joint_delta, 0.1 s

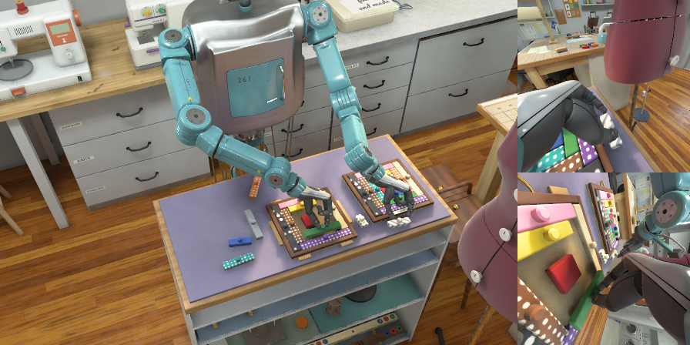R joints 80 10 -104 62 81 -20 -45, 608 34 64, 57 1 -82, -1 100 0, 3, tips 15 33 125, 16 58 126, 7 45 64. L joints 42 9 -27 66 -22 -77 118, 654 276 53, 57 -7 -82, -13 -99 0, 22, tips 15 -21 124, 15 -73 126, 6 -43 74. Torso joints 370. Base. Camera 1480 -440 1293, -67 21 -71, 34 94 -3

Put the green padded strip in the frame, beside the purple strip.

R495504501503501510491497t501508498i501491497m499500500 L500500500500500499499501t500500500i500500500m500500500 B500500500
